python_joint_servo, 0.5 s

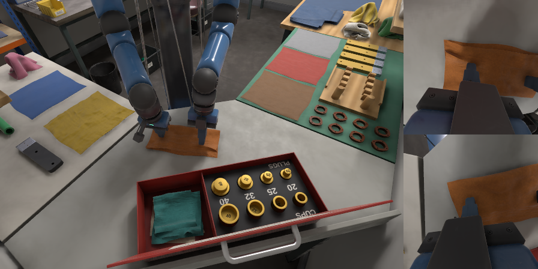R joints -20 11 74 8 -96 -144, 421 -61 17, -23 7 -97, 28 96 0, 0. L joints -19 1 86 0 -72 2, 470 85 17, 23 -7 -97, -29 -96 1, 0. Torso joints 767. Base. Camera 947 58 625, -64 4 -77, 8 100 -2
right.servo_j([-0.342, 0.188, 1.285, 0.141, -1.667, -2.516])
right.gripper.move(0.000)
left.servo_j([-0.324, 0.014, 1.498, -0.003, -1.264, 0.035])
left.gripper.move(0.000)
torso.move(0.767)
base.move(0.000, 0.000, 0.000)

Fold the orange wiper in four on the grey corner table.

right.servo_j([-0.375, 0.079, 1.418, 0.194, -1.651, -2.226])
left.servo_j([-0.299, 0.028, 1.478, 0.063, -1.263, -0.259])
